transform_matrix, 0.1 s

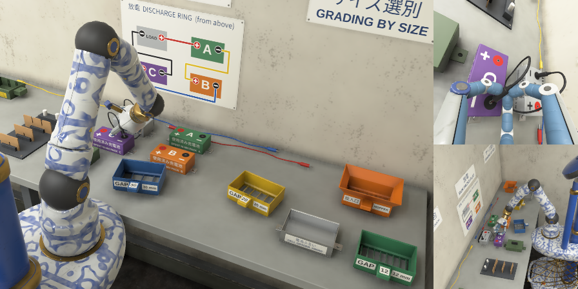R 501 137 917, 31 68 -67, 95 -26 18, 8, tips 0 -14 131, 8 9 131, -6 7 130. Base. Camera -572 -617 1690, 79 30 -54, 39 -92 6
matrix: 0.049 0.948 0.314 0.501 0.691 -0.259 0.675 0.137 0.722 0.183 -0.668 0.917; gripper: 0.008; thumb: 0.000 -0.014 0.131; index: 0.008 0.009 0.131; middle: -0.006 0.007 0.130
base: 0.000 0.000 0.000

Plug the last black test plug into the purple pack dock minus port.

matrix: 0.048 0.948 0.314 0.502 0.690 -0.259 0.676 0.138 0.722 0.184 -0.667 0.916; gripper: 0.000; thumb: 0.000 -0.003 0.124; index: -0.001 -0.002 0.122; middle: 0.002 -0.002 0.121
